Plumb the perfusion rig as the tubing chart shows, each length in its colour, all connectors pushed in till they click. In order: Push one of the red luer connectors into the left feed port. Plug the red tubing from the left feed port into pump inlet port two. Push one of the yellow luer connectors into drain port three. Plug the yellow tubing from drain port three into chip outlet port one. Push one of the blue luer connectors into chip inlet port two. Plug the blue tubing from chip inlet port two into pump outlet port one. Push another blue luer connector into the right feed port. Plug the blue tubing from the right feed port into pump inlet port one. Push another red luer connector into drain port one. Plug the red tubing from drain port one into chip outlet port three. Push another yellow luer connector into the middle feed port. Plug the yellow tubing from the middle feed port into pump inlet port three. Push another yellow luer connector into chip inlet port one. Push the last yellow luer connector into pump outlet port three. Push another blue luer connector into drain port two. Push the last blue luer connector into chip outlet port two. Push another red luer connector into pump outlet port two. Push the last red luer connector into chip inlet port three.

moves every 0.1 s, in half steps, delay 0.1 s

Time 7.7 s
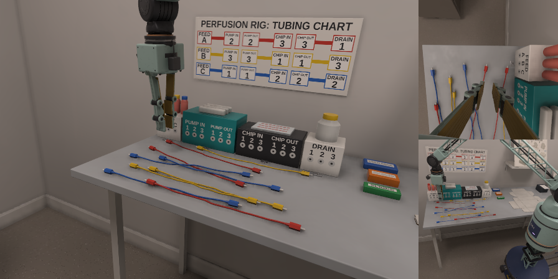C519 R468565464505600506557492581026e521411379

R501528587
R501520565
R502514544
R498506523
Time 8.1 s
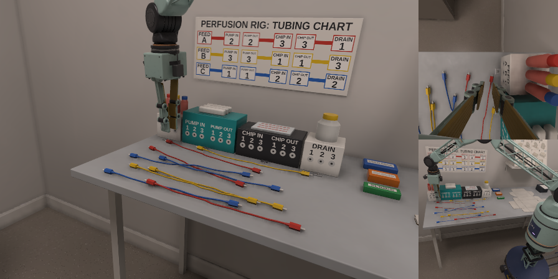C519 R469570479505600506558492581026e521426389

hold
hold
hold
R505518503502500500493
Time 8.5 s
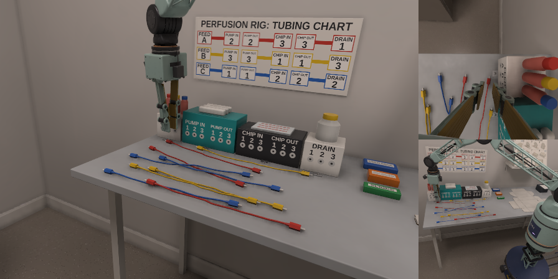C519 R469571482505600508558491581026e521427390

R511536504
R511550506
R507546507
R503538504
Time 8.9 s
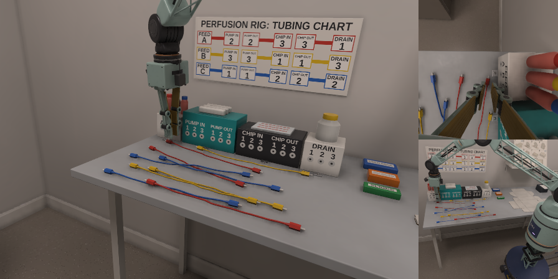C519 R470578483505600509558490581019e521430392

R502530502500500502500
R500514498496500503500
R497506496493500505500
R497508496489500506500
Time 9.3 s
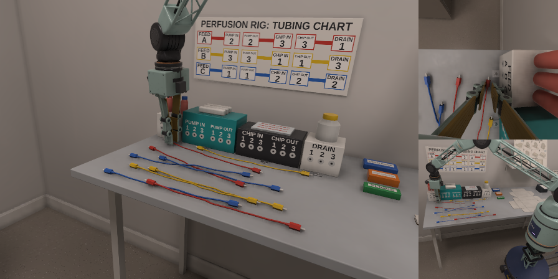C519 R471583483504600507558492581019e521434394

R500510498487500506500
R500508502491500506500
hold
hold
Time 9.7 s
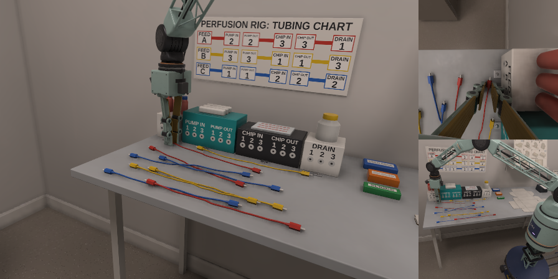C519 R471585483500600500558500582019e523438397

hold
R500500500500500500490
R500500500500500500490
R500500500500500500490
R500500500500500500491
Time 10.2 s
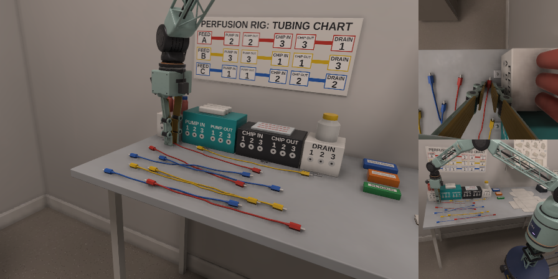C519 R471585483500600500558500582018e523438397

R500500500500500500493
R500500500500500500494
R500500500500500500494
hold
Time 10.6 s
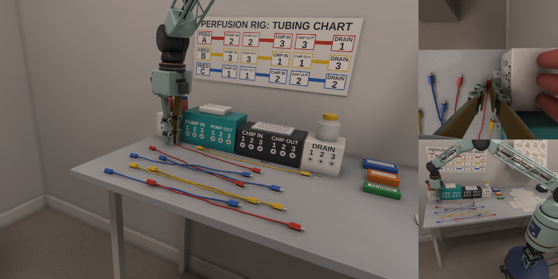C519 R471585483500600500558500582012e523438397

R498496500
R498478498
R497456496500504500500
R497432492500524500500
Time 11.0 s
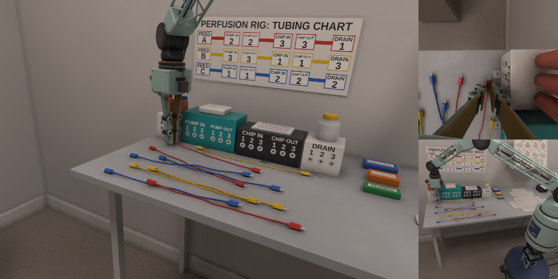C519 R470582483500600500558500582011e523437397

R494426491500548500500
R487442496498568500500
R478466504498578500500
R468490512498582498500
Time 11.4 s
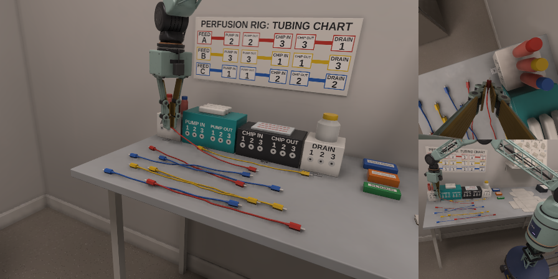C519 R468569482499600501584500555011e524428393

R460498513498582500500
R456504516500580500500
R456508518500580500500
R457508520502580502500
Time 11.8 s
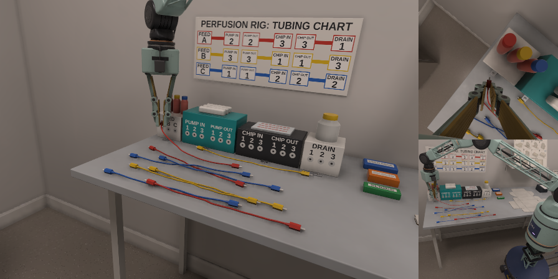C519 R460568485500600499600500499011e520436394

R467522522502568502500
R479532522502550502500
R493540519500528502500
R501534516
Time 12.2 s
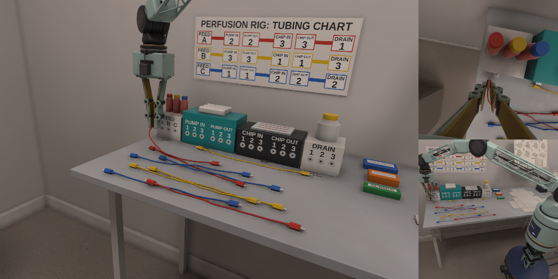C519 R455571488501600500591499459011e516447396

R504520510
hold
R500500500
R500498500502500500500
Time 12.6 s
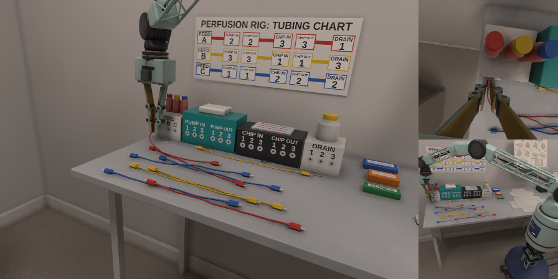C519 R455576490500600500589500455011e516451398

hold
hold
R501500506
R504502510
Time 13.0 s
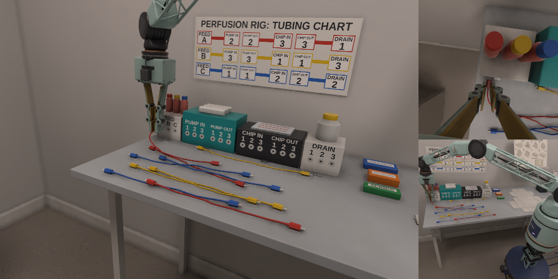C519 R455576490500600500589500455011e516450398

R506502511
R506502511
R506500511
R506500511502500500500
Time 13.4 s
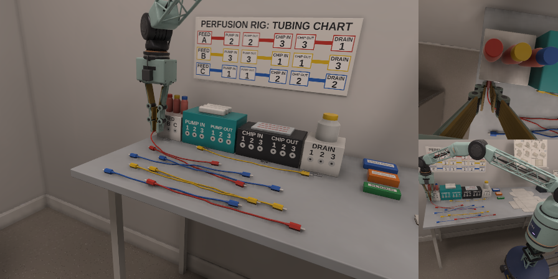C519 R456576493500600500589500455011e517453399

R508502513
R509502515504500497500
hold
hold
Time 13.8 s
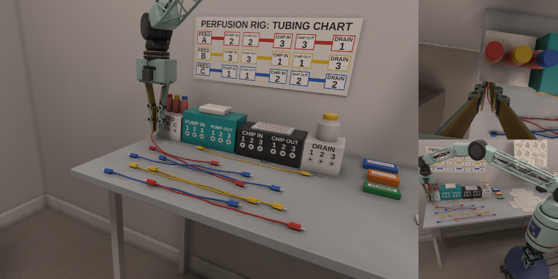C519 R456576493500600500589500455011e517454399

R509500519
R512500524504500499500
R515500528
R515502530508500499500
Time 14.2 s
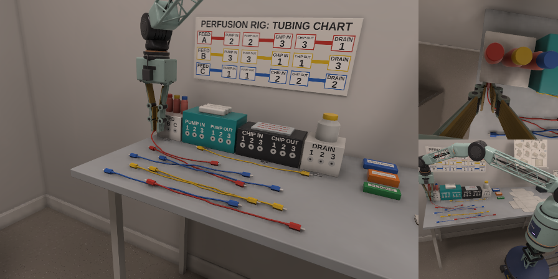C519 R456576494501600500589499455011e517455400

hold
hold
R509500515502500500500
R505500507502500500500
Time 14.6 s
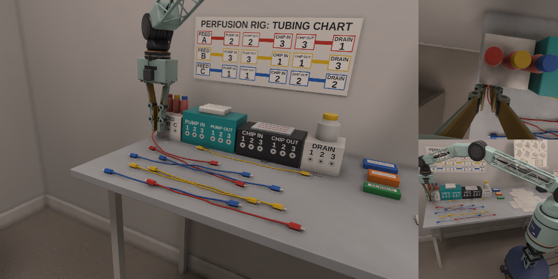C519 R457576495500600500589500455011e517455400

R502500502500500500500
R502500498
hold
hold
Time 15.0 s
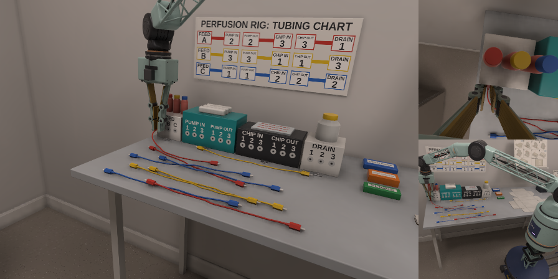C519 R457576495499600500589501455011e518455400

R504498499498502500510
R504498499498500500507
hold
hold
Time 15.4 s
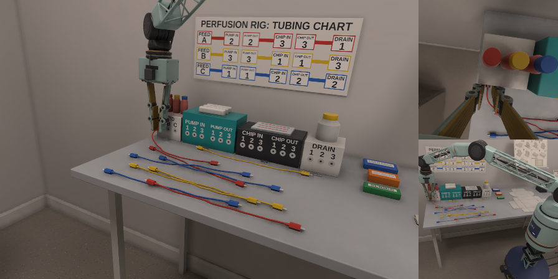C519 R457576494499600499589501455018e518455400

R500498498
R497482492
R499464482500504500500
R520462462500514500500
